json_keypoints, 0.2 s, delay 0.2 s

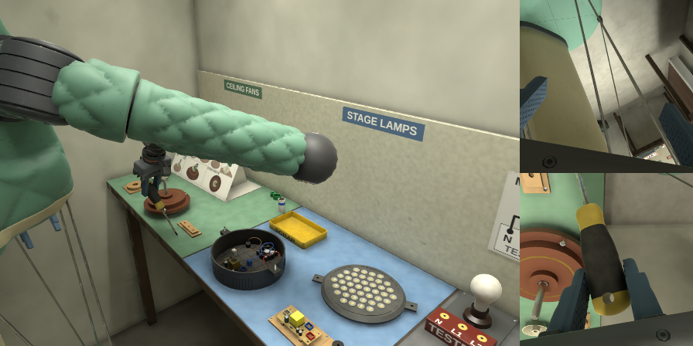R 453 -37 147, 2 32 -95, -99 13 2, 33. L 244 278 -8, -16 -65 -74, 51 -70 50, 110. Base. Camera -295 -895 679, 79 46 -41, 50 -87 -2
{"right": {"points": [450.7, -74.8, 261.0, 479.4, -40.3, 146.5, 426.5, -33.5, 147.7]}, "left": {"points": [262.9, 356.2, 81.0, 276.8, 232.5, 25.0, 210.4, 323.1, -40.5]}, "base": [0.0, 0.0, 0.000]}

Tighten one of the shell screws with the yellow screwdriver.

{"right": {"points": [459.9, -140.5, 269.6, 478.7, -54.2, 184.4, 427.4, -56.7, 186.1]}, "left": {"points": [262.8, 355.6, 81.5, 276.6, 232.0, 25.3, 210.3, 322.6, -40.1]}}
